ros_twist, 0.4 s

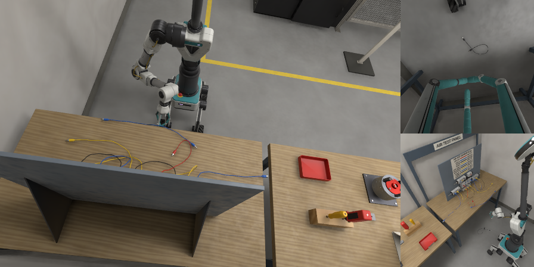R 474 -145 525, 32 -7 -95, 65 74 16, 14, tips 0 -4 198, 7 3 196, -25 15 199. Base. Camera 1214 26 1964, -45 7 -89, -10 99 13

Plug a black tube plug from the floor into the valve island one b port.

twist: {linear: {x: -0.001, y: 0.000, z: -0.086}, angular: {x: 0.00, y: 0.00, z: 0.00}}
gripper: {position: 0.000}
thumb: {thumb_x: 0.000, thumb_y: 0.000, thumb_z: 0.000}
index: {index_x: 0.000, index_y: 0.000, index_z: 0.000}
middle: {middle_x: 0.000, middle_y: 0.000, middle_z: 0.000}
cmd_vel: {linear: {x: 0.000, y: 0.000}, angular: {z: 0.000}}
